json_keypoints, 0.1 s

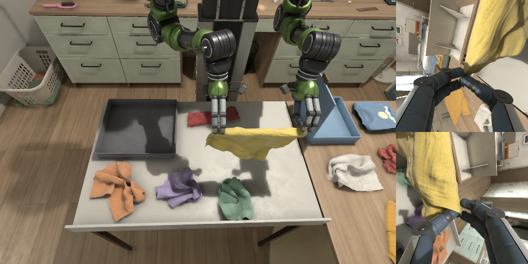R 447 -82 311, 85 0 -53, 53 -11 84, 0, tips 0 -11 147, 12 5 148, -12 3 147. L 448 184 311, 85 0 -53, -53 -17 -83, 0, tips 0 6 143, 12 -6 144, -12 -6 145. Base. Camera 828 -177 868, -55 5 -83, 4 100 3
{"right": {"points": [345.2, -82.3, 374.6, 441.6, -81.1, 302.4, 452.2, -83.3, 319.2], "thumb": [0.0, -11.3, 146.8], "index": [11.5, 5.3, 148.4], "middle": [-11.5, 2.8, 147.2]}, "left": {"points": [346.2, 184.2, 374.9, 442.4, 181.9, 302.7, 452.9, 185.4, 319.3], "thumb": [0.0, 6.3, 142.5], "index": [11.5, -5.8, 144.3], "middle": [-11.5, -6.2, 144.6]}, "base": [0.0, 0.0, 0.000]}

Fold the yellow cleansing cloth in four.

{"right": {"points": [345.2, -82.5, 374.6, 441.5, -81.4, 302.2, 452.3, -83.7, 319.4], "thumb": [0.0, 7.4, 138.0], "index": [11.5, -11.2, 140.7], "middle": [-11.5, -10.3, 140.8]}, "left": {"points": [346.3, 184.4, 374.9, 442.6, 182.2, 302.6, 453.1, 185.7, 319.3], "thumb": [0.0, -1.2, 139.1], "index": [11.5, -0.4, 142.1], "middle": [-11.5, 0.6, 141.6]}, "base": [-0.2, 0.0, 0.000]}
